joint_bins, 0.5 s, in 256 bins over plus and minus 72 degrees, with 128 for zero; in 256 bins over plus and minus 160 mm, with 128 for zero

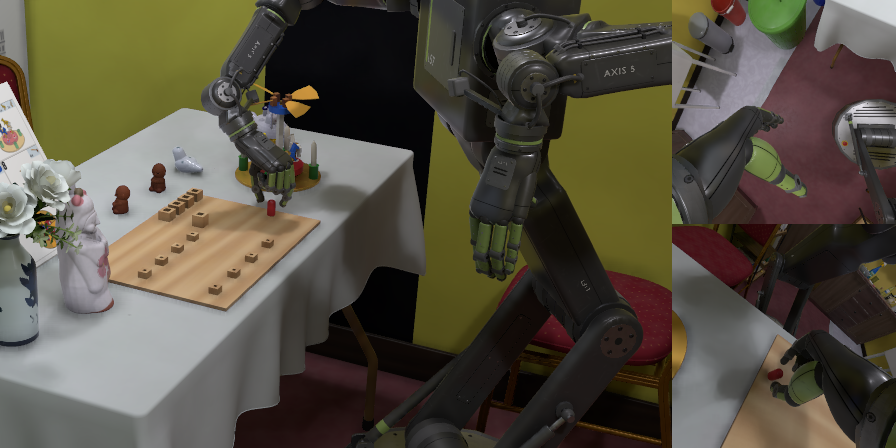R joints 81 56 -124 92 -58 66 54, 313 -293 784, 0 1 -100, -82 58 1, 19, tips 15 23 124, 16 70 125, 6 43 74, -10 40 66, -21 39 60. L joints 65 132 -69 137 101 -77 41, 141 430 1029, -47 -32 -83, -68 -47 56, 96, tips 15 12 123, 21 -106 124, 4 -106 125, -13 -107 122, -28 -104 102. Torso joints 452. Base. Camera 721 1685 1635, -24 -88 -41, -97 24 6

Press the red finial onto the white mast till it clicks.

127 127 128 127 128 127 127 23 128 131 128 128 122 128 128 128 128 128 128 128 128 128 128 128 128 128 128 128 128 128 255 128 128 128 128 128 128 128 128 128 128 128 128 128 128 128 128 128 128 128
